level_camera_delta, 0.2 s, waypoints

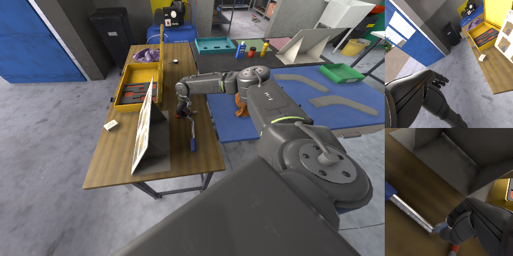R -27 561 491, 50 86 3, -86 51 -4, 10, tips 13 24 104, 13 54 105, 6 38 53, -9 36 47, -18 35 43. L -521 192 -12, 0 100 0, 52 0 -85, 81, tips 13 10 103, 18 -89 104, 3 -89 105, -11 -90 102, -24 -88 86. Base. Head -31 54. Camera 1414, 0 81 59, 100 0 0

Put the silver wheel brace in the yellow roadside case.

R503505500500500501504t499497500i500502500m500500500r500500500l501499502 L500500500500500500500 B500500500
